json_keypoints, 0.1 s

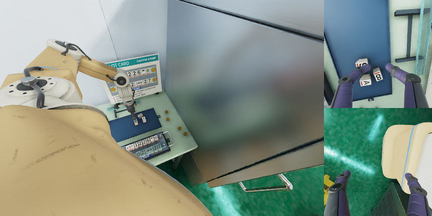R -3 -303 597, 0 0 -100, 0 100 0, 126, tips 0 -74 146, 0 74 147. L 257 500 912, 5 10 -99, 48 87 11, 35, tips 0 26 146, 0 -25 147. Base. Head 43 50. Camera 69 54 1520, 46 44 -77, 68 -73 0
{"right": {"points": [-2.7, -302.8, 716.7, -2.9, -376.2, 596.9, -3.0, -230.1, 596.6], "thumb": [0.0, -74.5, 146.1], "index": [0.0, 73.7, 146.7]}, "left": {"points": [251.7, 488.8, 1031.0, 270.4, 524.1, 914.6, 244.3, 476.5, 908.8], "thumb": [0.0, 25.9, 145.7], "index": [0.0, -25.3, 146.7]}, "base": [0.0, 0.0, 0.000], "head": [0.754, 0.880]}

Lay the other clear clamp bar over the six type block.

{"right": {"points": [-2.8, -302.9, 716.7, -3.1, -376.1, 596.8, -3.1, -230.0, 596.6], "thumb": [0.0, -74.4, 146.1], "index": [0.0, 73.6, 146.8]}, "left": {"points": [254.9, 540.7, 1026.8, 275.1, 579.5, 911.8, 250.5, 531.5, 904.2], "thumb": [0.0, 25.1, 145.6], "index": [0.0, -24.8, 146.7]}, "base": [0.1, 0.0, 0.000]}
